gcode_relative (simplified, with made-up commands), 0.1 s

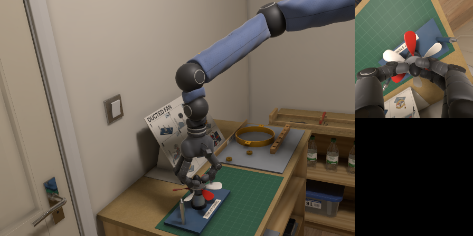R 752 -73 103, 4 3 -100, 72 69 5, 17, tips 0 -22 158, 15 12 158, -15 23 162. Base. Camera 359 820 705, 42 -84 -35, -91 -41 -10

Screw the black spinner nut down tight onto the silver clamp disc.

G91 G1 X0.0 Y0.0 Z0.0 A0.0 B0.0 C0.0 S25.9
M100 (thumb) 0.0 -2.3 0.0
M100 (index) 0.0 5.3 0.0
M100 (middle) 0.0 2.2 -0.9
